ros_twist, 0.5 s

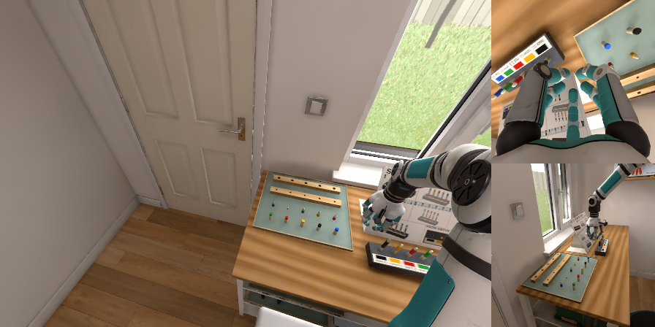R 555 -123 166, 0 -1 -100, 99 14 0, 28, tips 0 -22 146, 21 -7 147, 13 17 146, -13 18 147, -21 -7 146. Base. Camera 22 210 845, 70 21 -68, 28 -96 0

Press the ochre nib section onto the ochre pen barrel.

twist: {linear: {x: 0.098, y: 0.191, z: -0.015}, angular: {x: 0.00, y: 0.00, z: 0.00}}
gripper: {position: 0.028}
thumb: {thumb_x: 0.000, thumb_y: 0.000, thumb_z: 0.000}
index: {index_x: 0.000, index_y: 0.000, index_z: 0.000}
middle: {middle_x: 0.000, middle_y: 0.000, middle_z: 0.000}
ring: {ring_x: 0.000, ring_y: 0.000, ring_z: 0.000}
little: {little_x: 0.000, little_y: 0.000, little_z: 0.000}
cmd_vel: {linear: {x: 0.000, y: 0.000}, angular: {z: 0.000}}
